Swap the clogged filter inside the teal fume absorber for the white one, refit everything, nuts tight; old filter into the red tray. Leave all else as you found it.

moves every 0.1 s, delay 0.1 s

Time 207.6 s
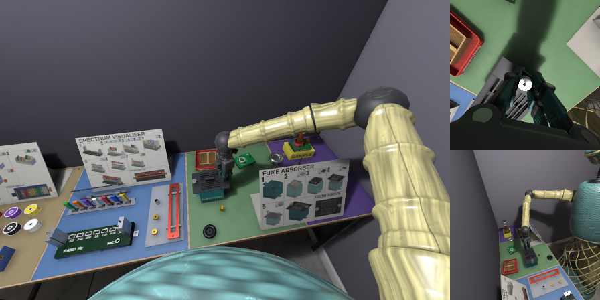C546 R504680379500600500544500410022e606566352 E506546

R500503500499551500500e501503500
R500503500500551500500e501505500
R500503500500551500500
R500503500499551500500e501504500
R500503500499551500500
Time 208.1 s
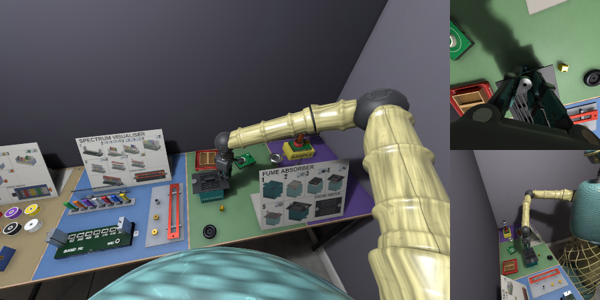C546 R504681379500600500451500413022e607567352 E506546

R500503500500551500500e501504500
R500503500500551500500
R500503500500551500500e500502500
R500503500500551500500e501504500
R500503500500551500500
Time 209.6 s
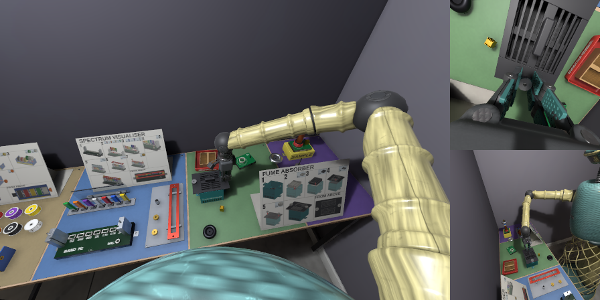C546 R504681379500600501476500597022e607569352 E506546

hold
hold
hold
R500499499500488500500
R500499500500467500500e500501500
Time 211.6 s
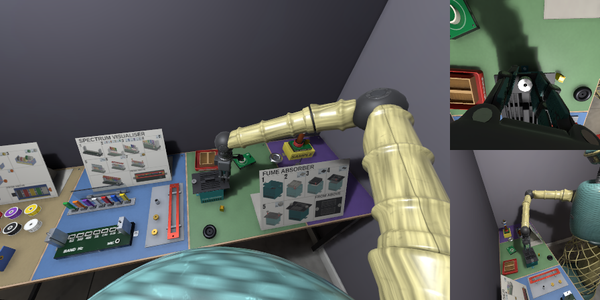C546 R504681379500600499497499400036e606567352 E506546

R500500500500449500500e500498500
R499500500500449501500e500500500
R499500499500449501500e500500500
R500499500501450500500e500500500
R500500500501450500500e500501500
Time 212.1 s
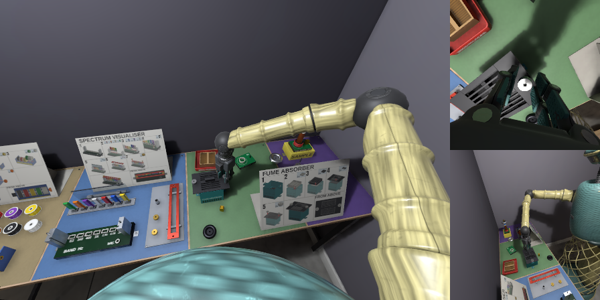C546 R504681379500600500581500442036e606567352 E506546

R499499500500449500500e500500500
R500499500500449500500e500500500
R500500500500449500500e500499500
R500500500500450500500e500499500
R500499500500450500500e500500500
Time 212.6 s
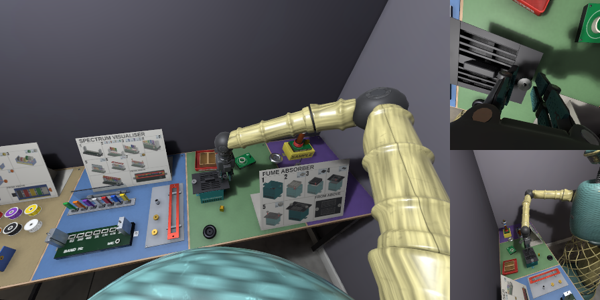C546 R504681379500600500594500535036e606567352 E506546

R500499500500449500500
R499500499500461500500e500499500
R499500500500482500500
hold
hold
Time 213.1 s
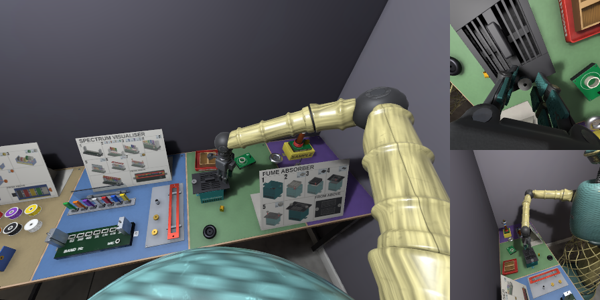C546 R504681379500600500553500584036e606566352 E506546

R500500499500500500464
hold
hold
hold
hold
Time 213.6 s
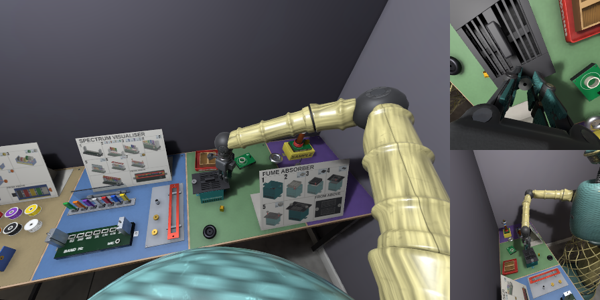C546 R504681379500600500553500585022e606566352 E506546

hold
R499499500500512500500
R499499500500533500500e500501500
R499499500500546500500
R500500500500550500500e500501500
R500500500500551500500e501504500
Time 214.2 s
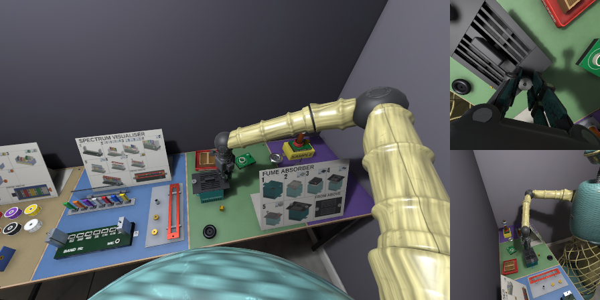C546 R504681379500600500584500555022e606566352 E506546

R500499500500551500500
R500499500500551500500e500501500
R500500500500551500500
R500499500500551500500e500502500
R500500500500551500500
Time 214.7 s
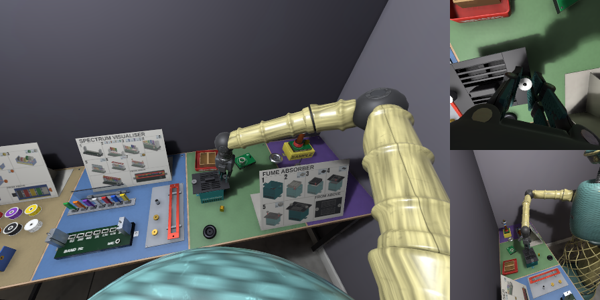C546 R504681379500600500592500461022e606567352 E506546

R500500500500550500500e500502500
R500500500499550500500
R500499500500551500500e500502500
R500500500500551500500
R500499500500551500500e500502500
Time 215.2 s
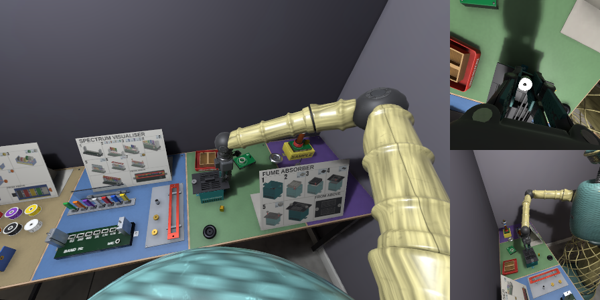C546 R504681379500600500519500402022e607567352 E506546

R500499500499551500500
R500499500499551500500e500501500
R500499500500550499500e500501500
R500499500500550500500
R500500500499551500500e500500500
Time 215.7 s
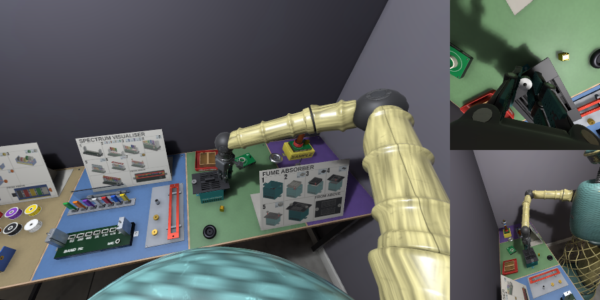C546 R503681379500600500429500429022e607568352 E506546

R500500500499551500500e501502500
R500499499500551500500e500501500
R500499499500551500500e500502500
R500499499499551500500
R500499499500551500500e500501500
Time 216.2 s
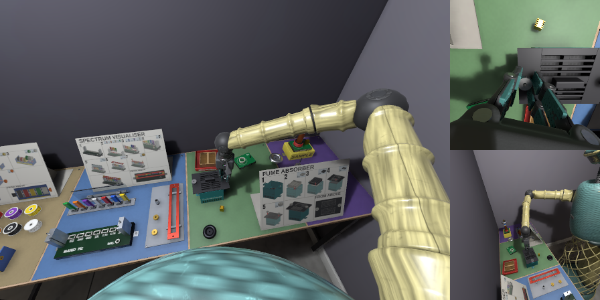C546 R504681379500600500402500519022e607568352 E506546

R500500499500551500500
R500499499499551500500e500502500
R499499499500551500500e500502500
R499499499500539500500
R499499500500518500500
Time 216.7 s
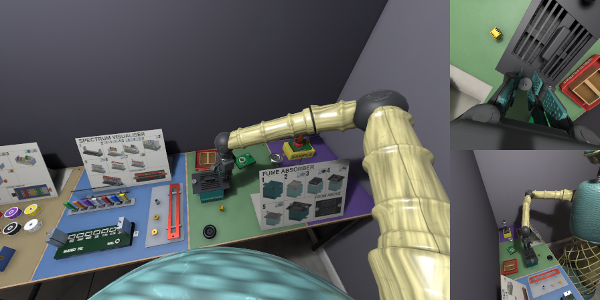C546 R504681379500600501461499592022e607568352 E506546

R499499500500504500500
hold
hold
R499499500500500500514
hold
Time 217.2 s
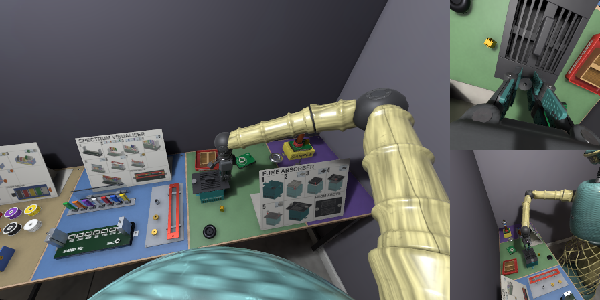C546 R504681379500600501477500597022e606567352 E506546

hold
hold
R501500500500488500500e504505499
R501500500500467500500
R500501499500453500500e500499500
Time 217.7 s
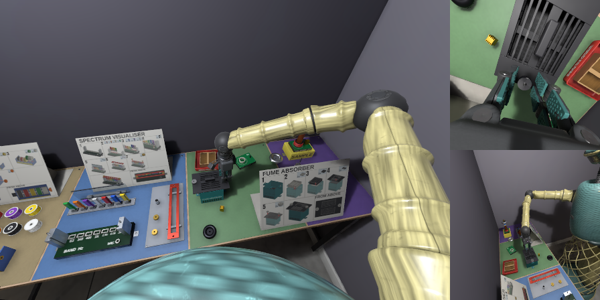C546 R504681379500600501463500593036e607569352 E506546

R499500499500450500500e500501500
R499500500500450500500
R500500500500449500500e500499500
R500500500500449500500
R500500500500449500500e500501500
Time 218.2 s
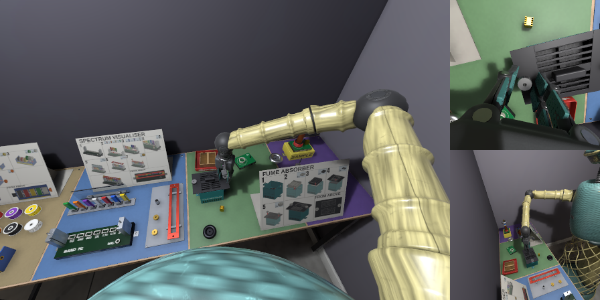C546 R504681379500600500403500522036e607568352 E506546

R500499500500449500500
R500500500500449500500e500501500
R499499500500449500500
R500500500500450500500e500500500
R500499500500450500500e500502500
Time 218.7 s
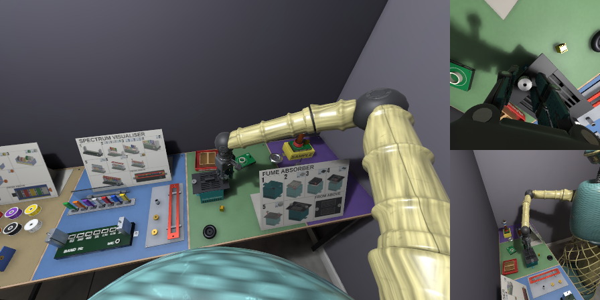C546 R503681379500600500427500431036e606567352 E506546

R500500499500449500500
R500500500500449500500e500498500
R499500500500450500500e501503500
R499500500500450500500
R500500500500449500500e500498500
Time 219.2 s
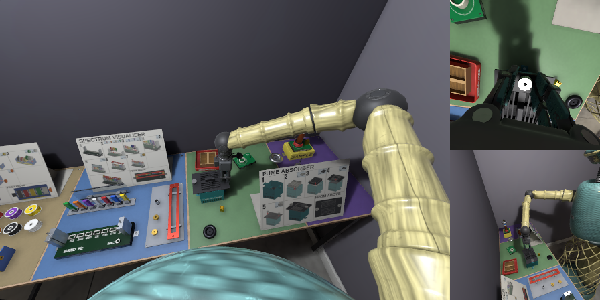C546 R504681379500600499516499401036e606568352 E506546

R500499500500449501500e502500499
R500500499500449501500e500501500
R500500500501449500500e500499500
R499500500501450500500e500498500
R499500499500450500500e500500500
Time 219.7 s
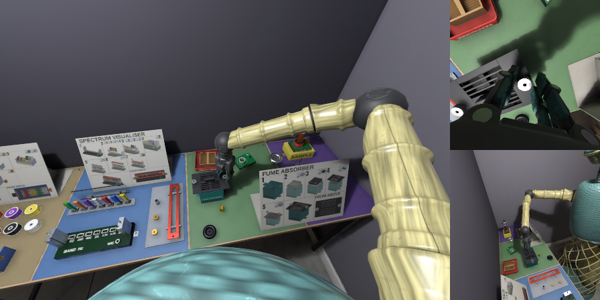C546 R504681379500600500591500458036e606567352 E506546

R500499500500449500500e500500500
R500500500500449500500e500500500
R500500500500449500500e500499500
R500500500500450500500e500499500
R499499500500450500500e500499500
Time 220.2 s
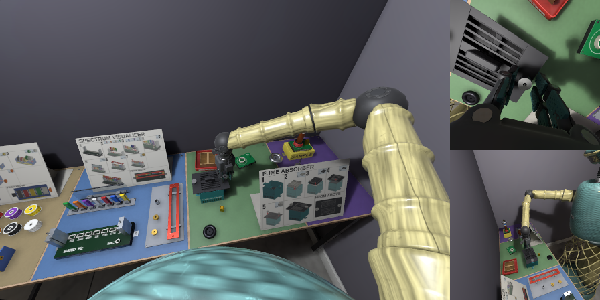C546 R504681379500600500585500552036e606567352 E506546

R499499500500461500500
R500500500500481500500
hold
hold
R500500500500501500464
hold
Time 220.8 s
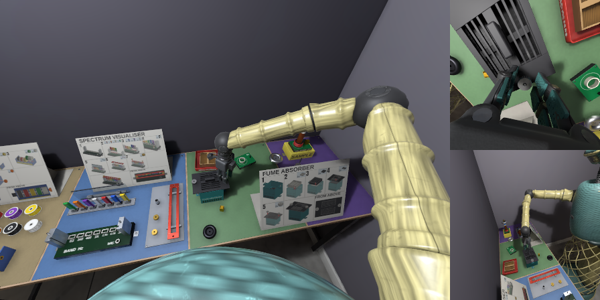C546 R504681379500600500553500585036e606566352 E506546

hold
hold
hold
hold
R500500500500511500500e503502499
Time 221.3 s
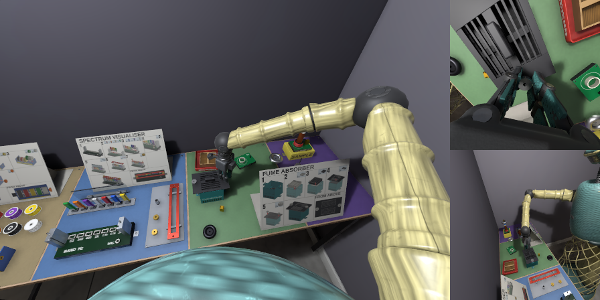C546 R504681379500600500554500584021e606566352 E506546

R500500500500532500500e503502499
R500500500500547500500e501502500
R500500500500551500500
R500500500500550500500e500500500
R500500500500551500500e503502499
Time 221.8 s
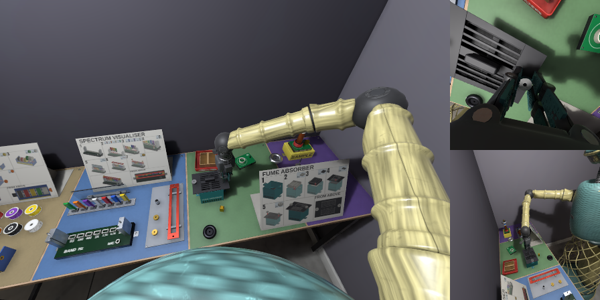C546 R504681379500600500596500528021e606566352 E506546

R500500500500551500500e500502500
R500500500500551500500e500501500
R500500500500551500500e500501500
R500500500499550500500e500501500
R500500500499550500500e500501500
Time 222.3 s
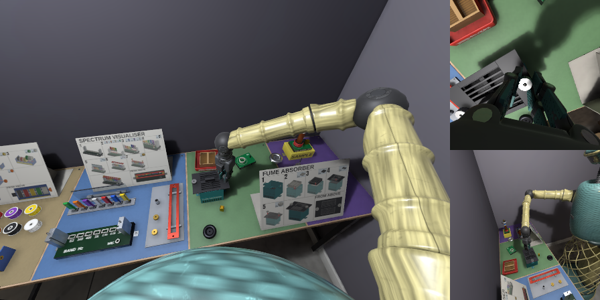C546 R504681379500600500577500436021e606567352 E506546

R500500500500551500500e500501500
R500500500500551500500e500501500
R500500500499551500500e500501500
R500500500499551500500e500501500
R500500500499551500500e500500500
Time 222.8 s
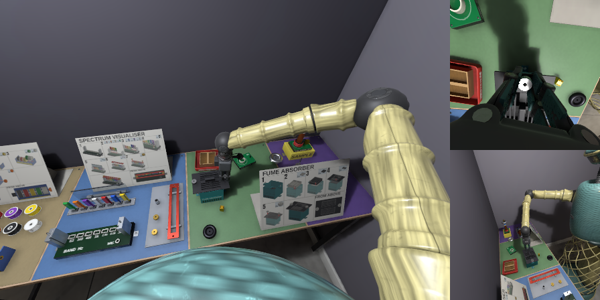C546 R504681379500600500490500400021e607567352 E506546

R500500500499551500500e500501500
R500500500499550500500e501504500
R500500500499551500500e501504500
R500500500499551500500e500500500
R500500500500551500500e500502500
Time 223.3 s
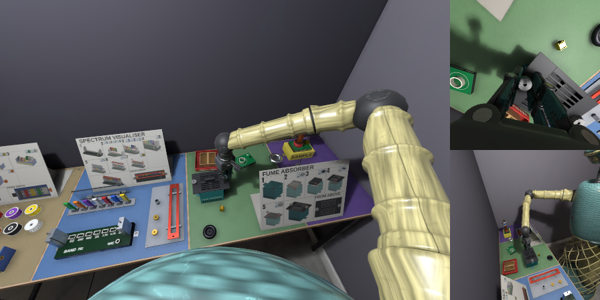C546 R504681379500600500412500453021e607568352 E506546

R500500500500551500500
R500500500500551500500e500501500
R500500500500550500500
R500500500500550500500e500502500
R500500500500551500500e503502499
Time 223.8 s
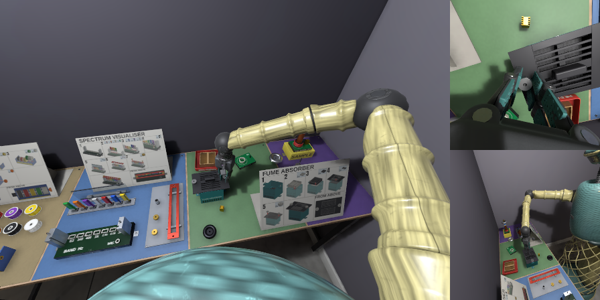C546 R504681379500600500412500547021e607567352 E506546

R500500500500551500500e500501500
R500500500500551500500e501503500
R500500500500539500500
R500500500500518500500
hold
